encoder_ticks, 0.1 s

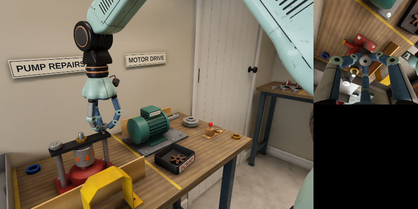R joints -20 23 95 -2 54 -165, 476 173 161, 1 1 -100, -99 -10 -1, 23, tips 0 -21 146, 16 9 145, -17 9 145. Torso joints 282. Base. Camera -28 329 390, 77 -55 -31, -58 -81 -2
1825,2314,3129,2020,2663,170,23,0,-21,146,16,9,145,-17,9,145,282,0,0,2048

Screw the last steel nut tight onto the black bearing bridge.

1828,2317,3122,2020,2668,167,8,0,-5,138,-3,-2,134,2,-1,134,282,0,0,2048
